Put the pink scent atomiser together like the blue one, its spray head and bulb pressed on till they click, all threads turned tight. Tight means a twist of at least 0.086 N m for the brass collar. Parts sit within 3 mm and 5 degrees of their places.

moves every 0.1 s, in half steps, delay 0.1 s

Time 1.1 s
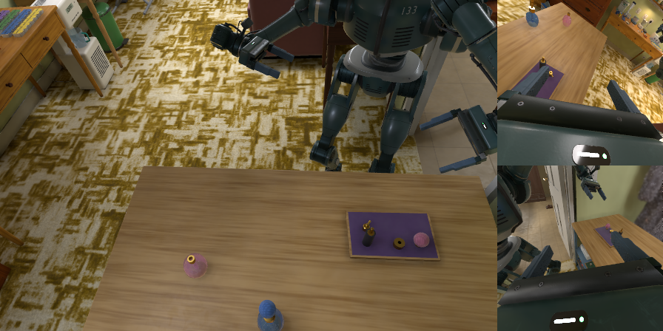C553 R512657458585526455460477411110e482693538 L596671382411545495484479597110e608609439

hold
B500499500
B501497502
B503494504
B505491505
B506487506
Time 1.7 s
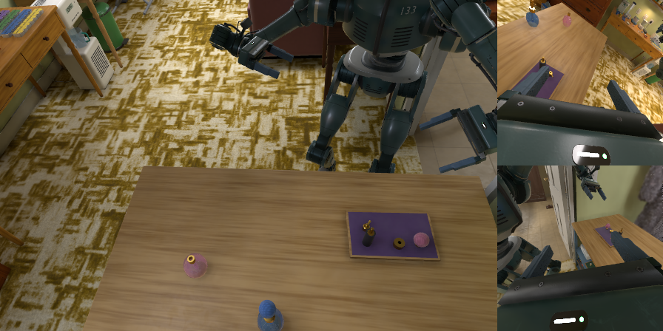C553 R511657458586526455460477411110e479693537 L596671382411545495484479596110e607609439

B507484508
B509481510
B511479512
B512476513
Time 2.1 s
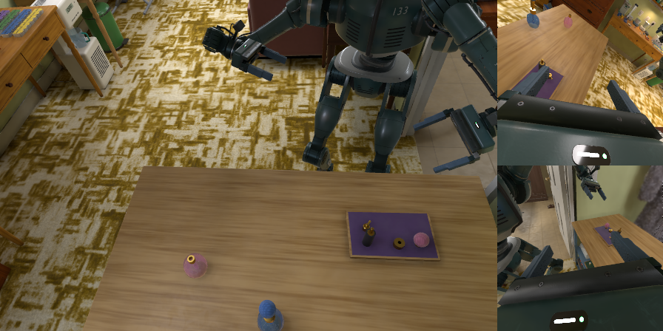C553 R506657456587526457462477410110e473693535 L592671383411545493482479596110e602609439

B512474515
B513471516
B515469517
B516467517
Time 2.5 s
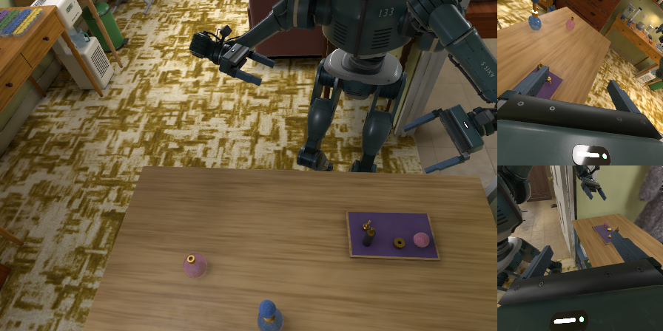C553 R497657453588526461466477409110e461693530 L586671383411545489478479595110e594609439

B517465519
B518464520
B518463520
B519461521
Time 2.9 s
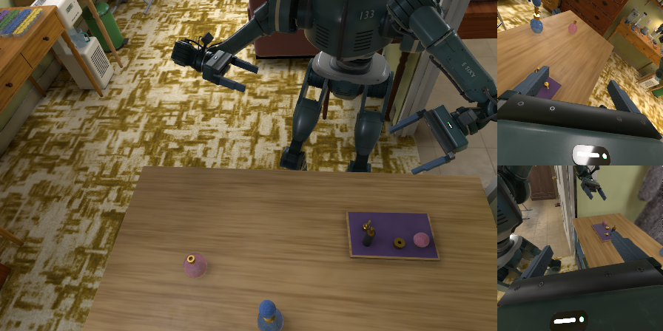C553 R483657446591526466472477407110e441693520 L577671382412545484472479594110e579609439

B519460522
B520460522
B520460522
B520459522
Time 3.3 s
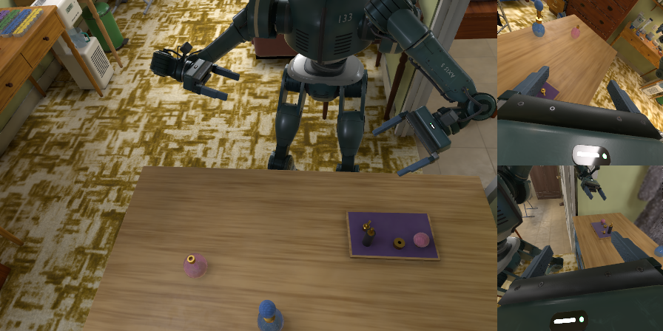C553 R471657440592526471477477405110e427693513 L568671381413545479467479592110e569609438

B520459522
B520460522
B519461522
B518461521
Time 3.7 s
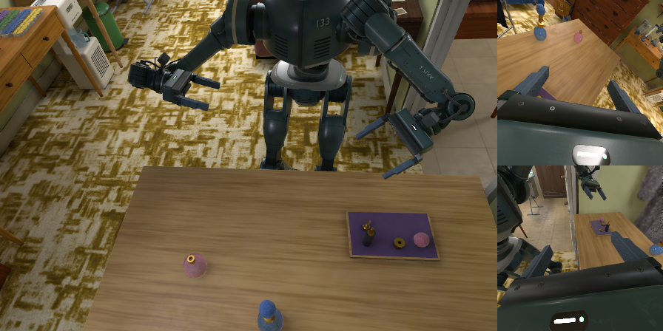C553 R456657431594526478484477404110e405693498 L557671379415545473460479589110e553609436

B518462520
B518464520
B517466519
B516467518
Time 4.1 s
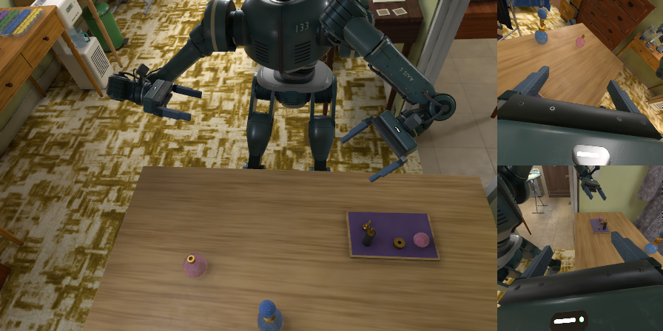C553 R446657424595526483489477403110e393693490 L549671377417545468455479587110e544609434

B515468517
B514471516
B513474514
B512476513
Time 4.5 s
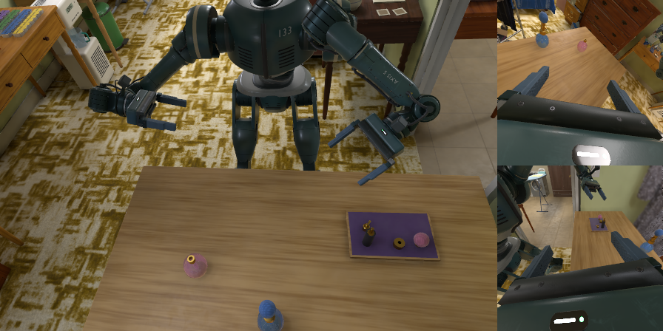C553 R436657416596526488494477403110e380693480 L542671375418545464451479585110e533609431

B510478512
B508481510
B507484509
B506488507
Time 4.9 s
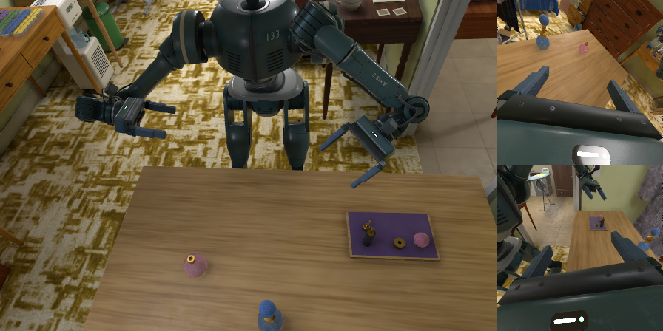C553 R430657410596526491497477403110e372693472 L537671373420545461448479583110e526609429

B505491505
B503494503
B502496502
hold
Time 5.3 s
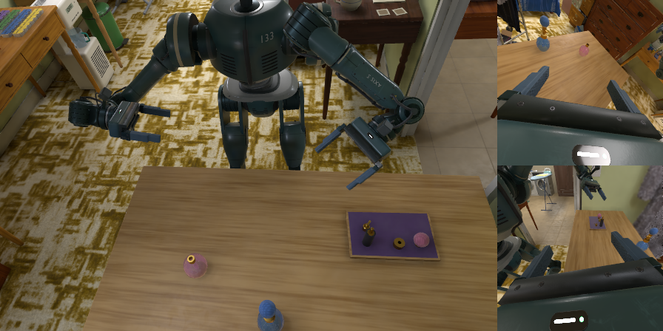C553 R427657408596526493499477403110e368693468 L535671372420545460447479582110e523609428

hold
hold
hold
L502500499
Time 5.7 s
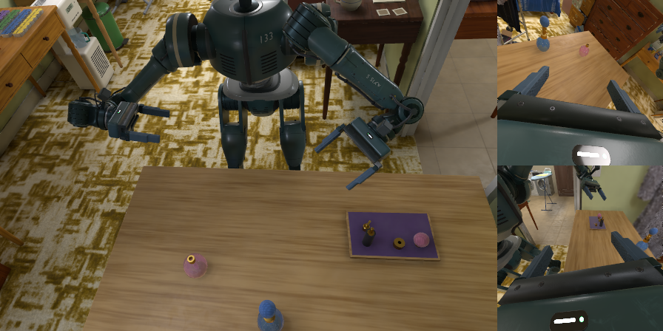C553 R427657408596526493499477403110e367693468 L535671372420545460447479582110e523609428

L504500500499500498500
L509502500500498496500
L514502497500498496500
L519502497499498494500
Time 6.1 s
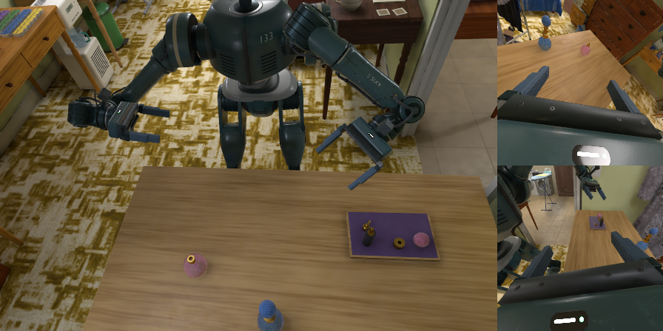C553 R427657408596526493499477403110e367693468 L536671372422546459446480582110e523609428

L525502496498498492500e499508494
L530502497499496489500e496512493
L532504496499496489500e498512492
L537502496500496487500e501510493
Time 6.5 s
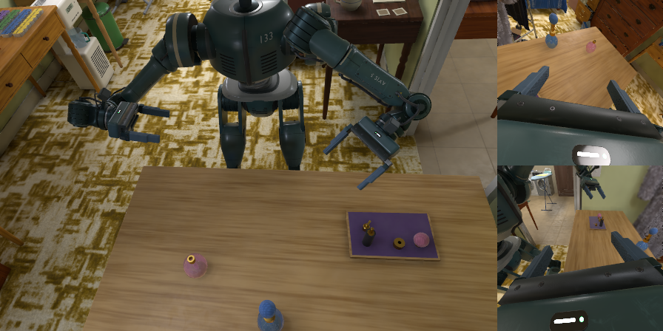C553 R427657408596526493499477403110e367693468 L543672371426551457442485580110e523611426

L543502495499496485500e501510493
L548500497500494482500e501512493
L551500498499494480500e500514491
L554498499498496479500e502514490
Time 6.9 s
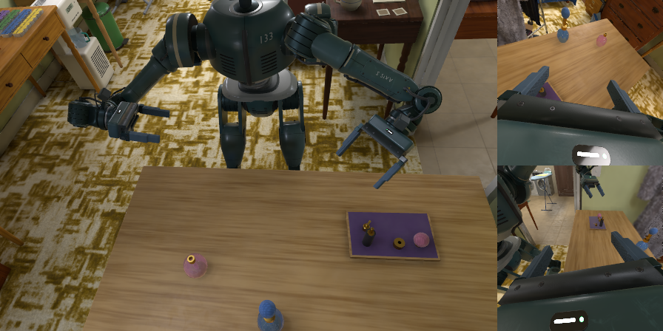C553 R427657407596526493499477403110e367693468 L551672370433559454439492579110e524613425

L555496498499496478500e501516488
L561494499500494475500e501518488
L562490501499494473500e499520489
L563488503500496470500e499522489
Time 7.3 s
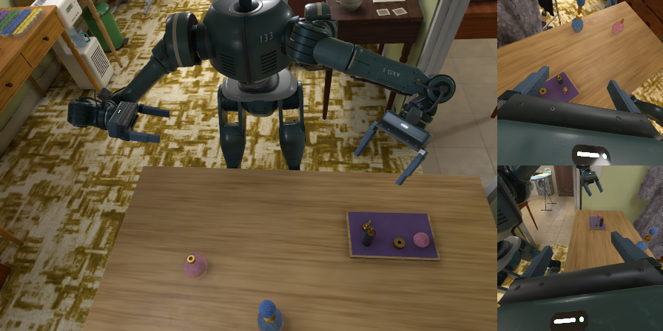C553 R427657408596526493499477403110e367693468 L565670370448570451435505576110e524617422

L564484502502496470500e501522488
L565480504501496468500e501522488
L565476506502496465500e501524488
L563472507504496464500e499526489
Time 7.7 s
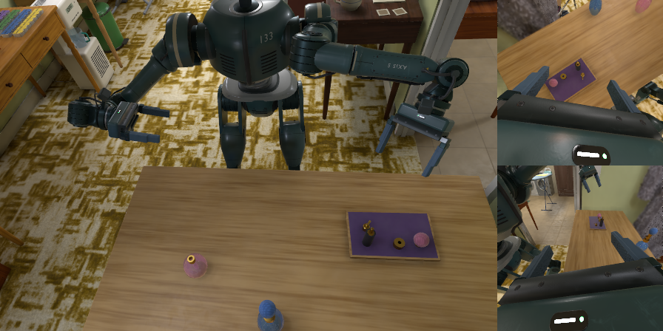C553 R427657407596526493499477403110e367693468 L577667371464579451436517575110e524621420

L560466506503498462500e501526488
L558460507503498460500e501526488
L554456507505498459500e496532488
L547452507507500458500e498536488
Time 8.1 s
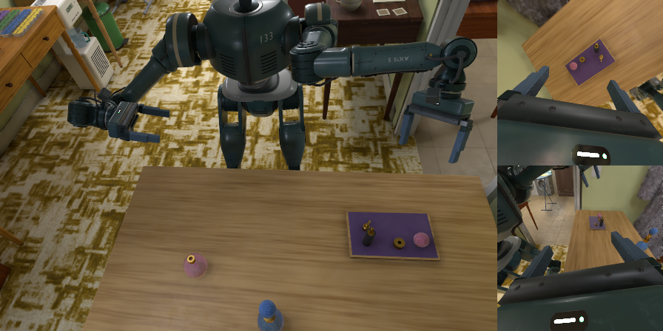C553 R427657408596526493499477403110e367693468 L591658373492588453443534574110e524628418

L541448505509502457500e499534489
L537444505509502454500e497534490
L529438503510502451500e497536490
L519434501512502450500e495538491
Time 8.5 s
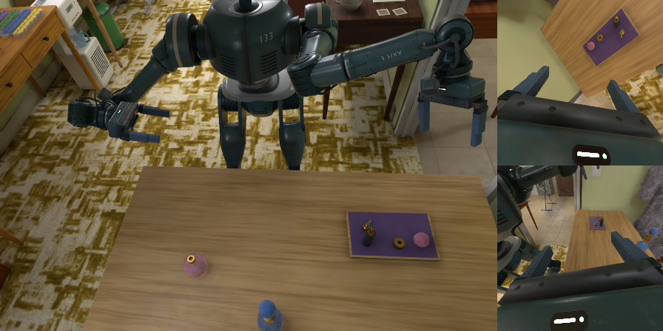C553 R427657408596526493499477403110e367693468 L598646374522589459457546578110e524635415

L508434498514502450500e498536492
L499434494514504450500e494540494
L488432490516506449500e499542494
L476432488517506448500e497542495
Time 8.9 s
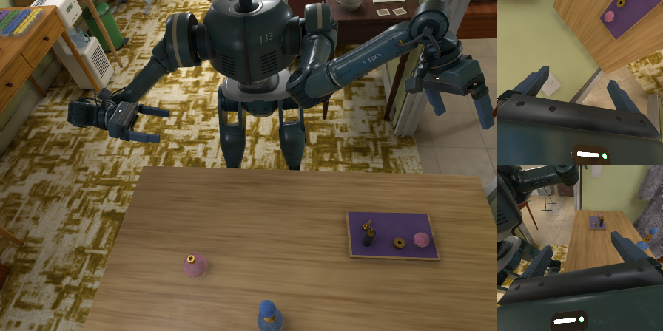C553 R427657408596526493499477403110e367693468 L598631373552579467478550584110e523643414

L464436483519506447500e494542497
L450438479521506446500e496544497
L438444477520506444500e495548498
L430452474520508444500e492550502
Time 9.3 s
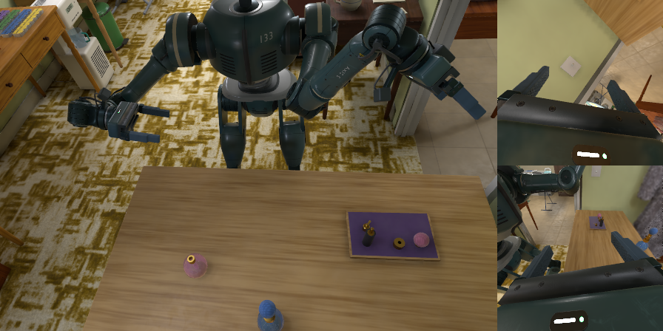C553 R427657408596526493499477403110e367692468 L589620370575560474497543590110e522650413

L419456471522508443500e495548503
L413460474519506442500e499548503
L417460476513502443500e510544502
L426456481503500442500e522542499
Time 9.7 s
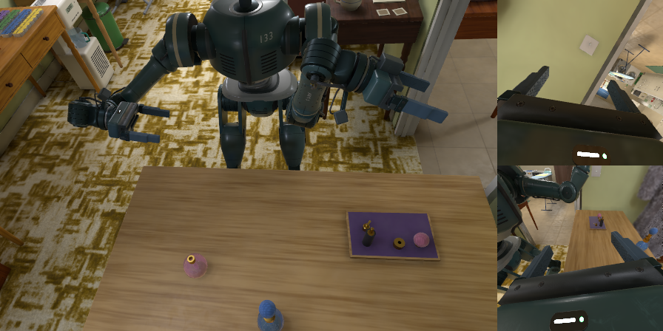C553 R427657407596526493499477403110e367693468 L570610364594523477517525595110e522662414

L438446486493498440500e535536497
L451438490483498439500e554530494
L464426496472500435500e577522491
L470424500466504432500e596516492
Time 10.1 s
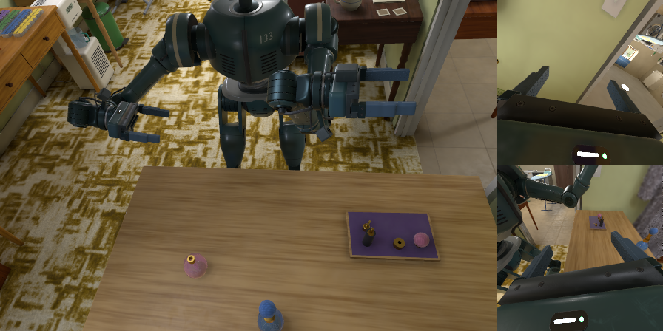C553 R427657408596526493499477403110e367693468 L559599361596484478525524594110e528667413

L471428502465508430500e607510497
L472440499468512431500e617498503
L472456494470514432500e618494512
L479474491476514434500e618488521
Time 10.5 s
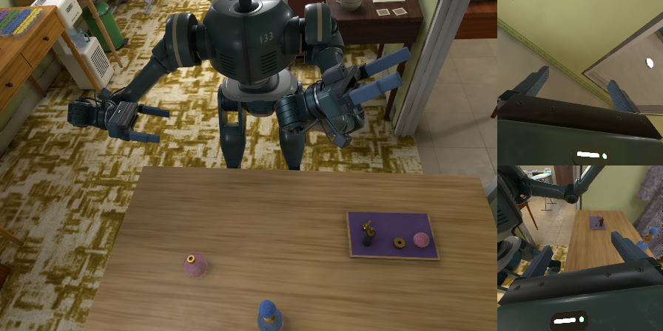C553 R427657408596526493499477403110e367693468 L553586361575436483544528585110e550669412

L488494486481514435500e615484529
L500508484488516439500e613480537
L516520483493516440500e608478545
L528530480498516442500e603476554
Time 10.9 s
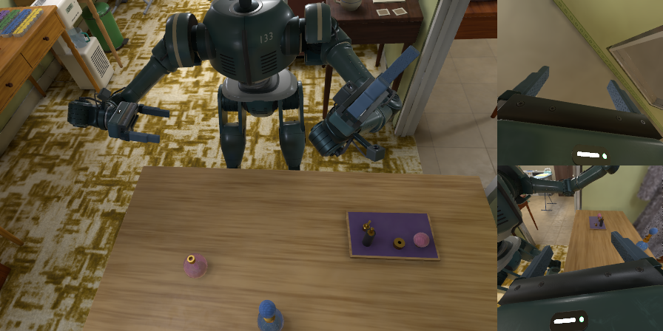C553 R427657407596526493499477403110e367693468 L552586358536408486563513576110e573666418

L536540474507516442500e598470561
L538548464523514440500e593466568
L523554449539506438500e580468569
L494552442549496440500e560468557
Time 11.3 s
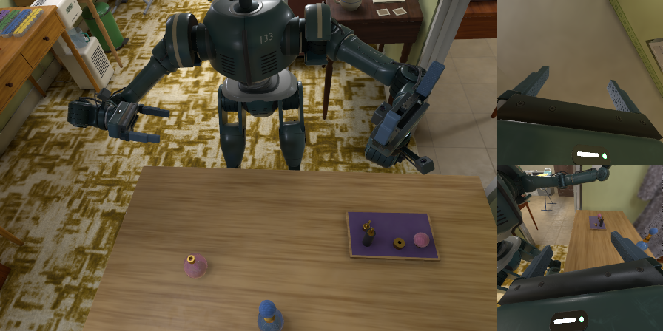C553 R427657408596526493499477403110e367693468 L559597350487406470567469567110e598659434

L465544444547488443500
L449538450541484446500
L443534458533482448500
L440536464531482447500
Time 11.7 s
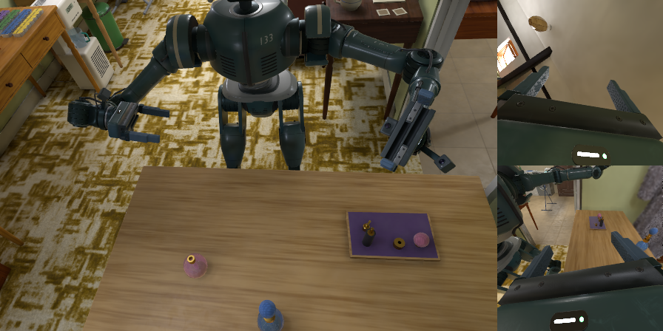C553 R427657408596526493499477403110e367693467 L551605339459430441540428557110e603653439

L443536469526482447500
L449540477524482447500
L457544482521484446500
L464546488521484446500
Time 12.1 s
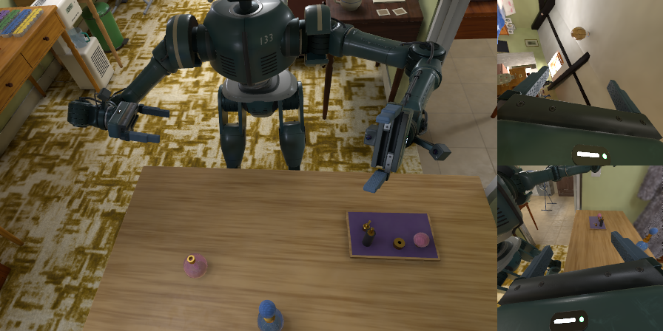C553 R427657408596526493499477403110e367693468 L540614334447461425501411546110e604649440

L473546492519484447500
L480546497517486448500e502482504
L491546500517486450500
L498544505517486450500
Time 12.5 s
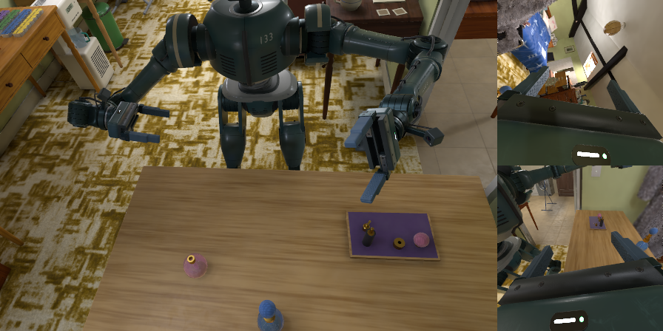C553 R427657407596526493499477403110e367693468 L536622333446488417468412534110e604646441

L504542507515486451500
L509538509515488451500
L516538512514488454500
L521532514513490457500e499488503
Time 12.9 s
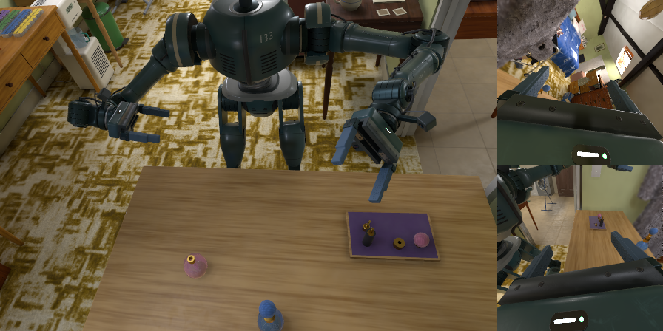C553 R427657408596526493499477403110e367693468 L538631335457518412433428519110e604641442

L525530516514490458500e498490501
L526526518513490461500e499490503
L528522519511490462500e499488503
L531520520511490465500
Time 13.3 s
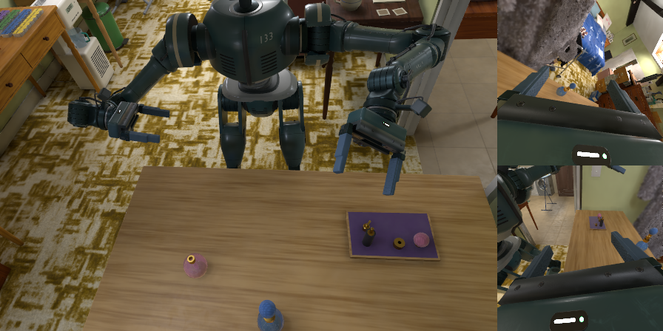C553 R427657408596526493499477403110e367693468 L544637338471537412414450507110e604639443

L531516520510490468500
L531514520511492469500
L529512521512492471500
L528510519511492474500
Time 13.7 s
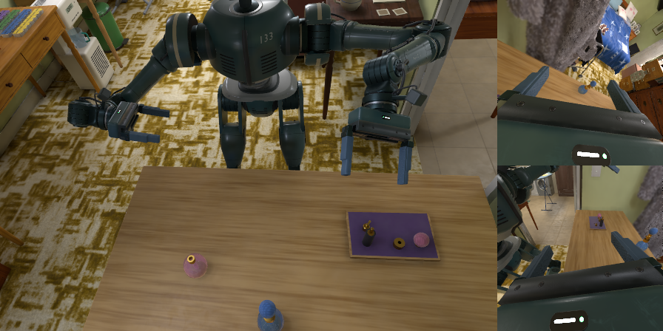C553 R427657408596526493499477403110e367693468 L550640343487548414404471498110e604637444

L526506518508492477500
L526504518508494477500
L524504519508494480500
L523504517507494483500
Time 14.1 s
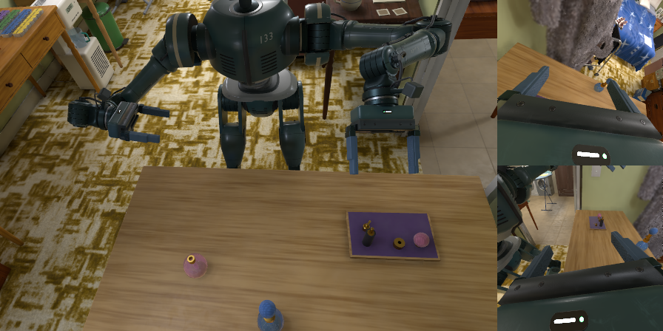C553 R427657408596526493499477403110e367693468 L556641347499555416401487492110e604635445

L519502515506494486500
L516500512505496488500e499502498
L513502511506498490500
L511502508505498493500
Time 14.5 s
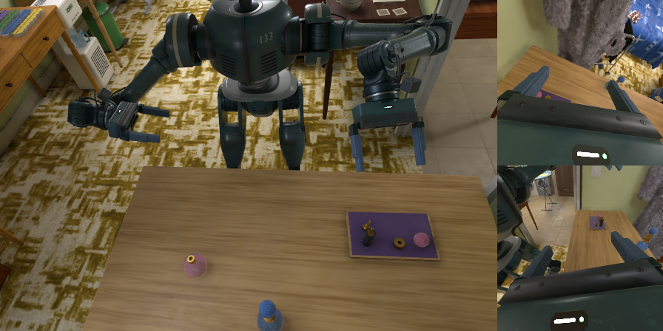C553 R427657408596526493499477403110e367693468 L559642350507558419401496489110e604635445

L508500507503498494500
L505500504502498495500
hold
hold
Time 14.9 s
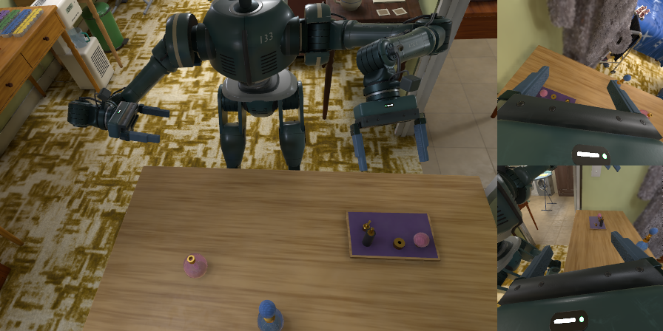C553 R427657408596526493499477403110e367693468 L560642351510559420401500488110e604635445

R508510485502508499494 L500510500500500500460
R514524467501516497500 L501522502500500500460
R523538449503524496500 L501536502500500500460
R526544438504530495500 L501542502500500500460
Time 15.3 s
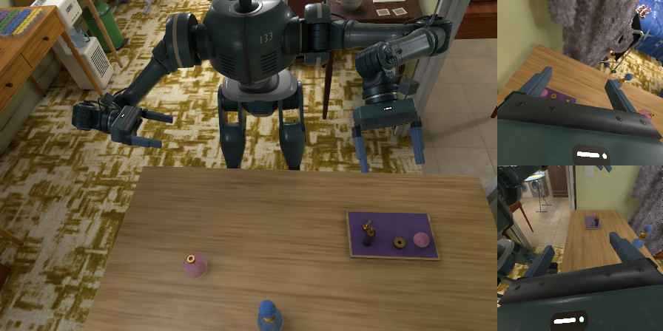C553 R430662401596524483489478403104e369695469 L561646351510559420401500488091e605636446

R528550433504534495500 L499552503501500502460
R526552430503536494500 L499558503501500502460
R522554431503536494500 L499562503500500500462
R518556432504536495500 L501562502
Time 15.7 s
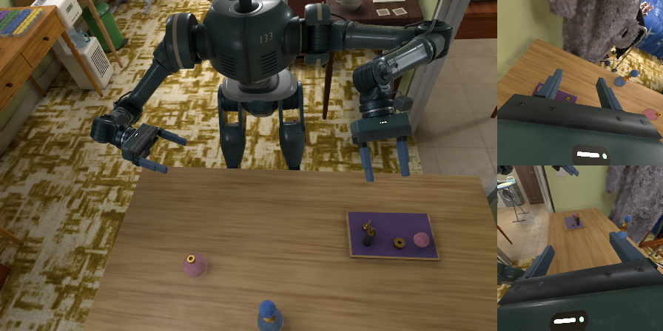C553 R435673387590521461464482408104e373701470 L560658351510559420401500488055e607641447

R513554434504536495500 L501562502
R509554436505536493500 L499564503
R505556438505536493500 L499564503
R502556440504536495500 L499562503
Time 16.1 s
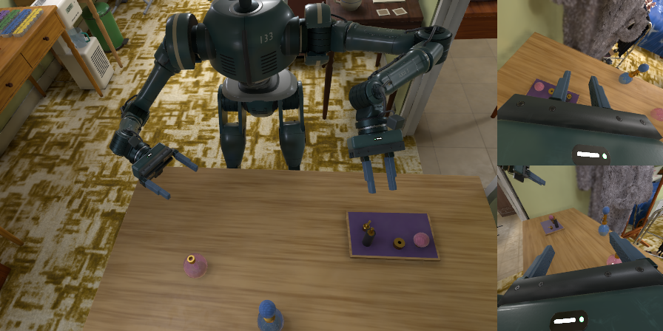C553 R437684373578519440441488420104e377707471 L560671352510559420401500488035e608645448

R501558443504536495500 L499562503e504514503
R499558446504536495500 L499562503e504514503
R493560449504536495500 L499562503e504512503
R491560453503534494500 L499562503
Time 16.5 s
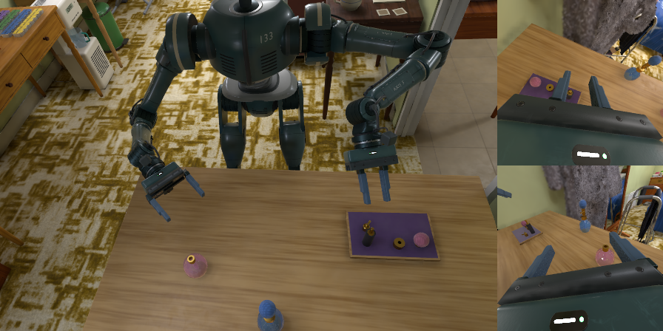C553 R437697361560519423422492437104e383712472 L560684352510559420401500488035e609649448

R490562456505534493500 L499558503
R486562457506536494500 L499558503501500502500
R485560463504536495500 L501548502
R485556467503532496500 L501540502
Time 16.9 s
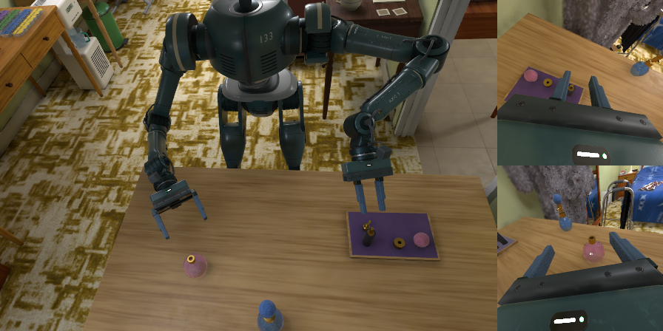C553 R435708353543520412410497456104e392718472 L560695353510559420401500488035e609651448

R487544475504524498500 L498530501
R492528484504518498500 L500520500
R494514494 L500508500
hold
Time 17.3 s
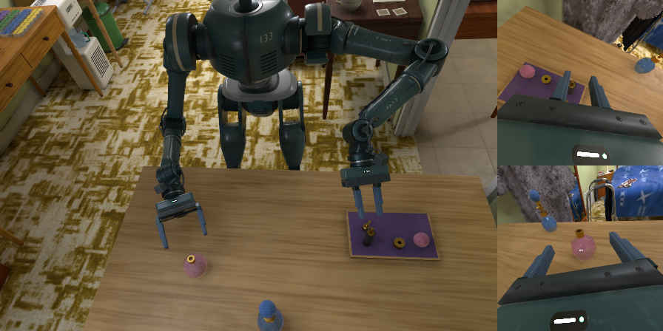C553 R433717349529521407404500471104e407725473 L560700353510559420401500488035e609654447

R497500499 L500500500
hold
R501502497 L500502500500500500489
R504512491 L503512496
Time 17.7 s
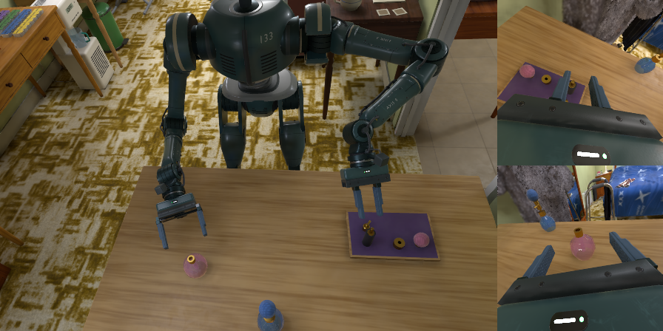C553 R432717349529521407404500471104e407725473 L560700353510559420401500488035e609654447

R509526479 L503524494
R514540467 L506536490
R519546458500500500484 L507540487
R517540452 L507542487
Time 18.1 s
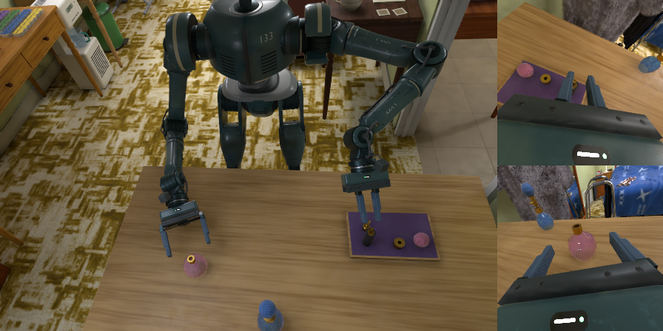C553 R434723344529521407404500471104e408724470 L561706351510559420401500488024e608655446

R517530452 L506538490
R514518458 L505532493
R511510469 L504524495
R506504486 L503514496
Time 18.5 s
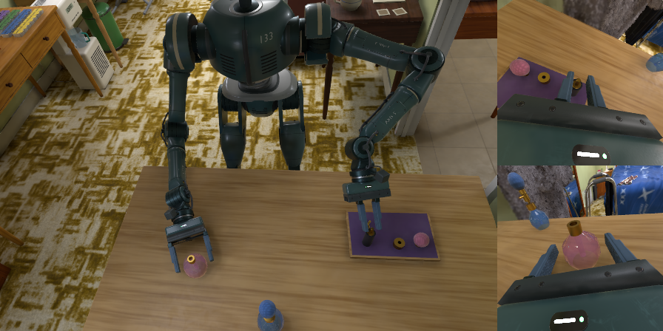C553 R437728334528521406404500471088e410721461 L562713349510559420401500488024e607658445

hold
R500500500 L500500500
R500500500500500500460 L498498501500500500476
R500500500500500500460 L500500500
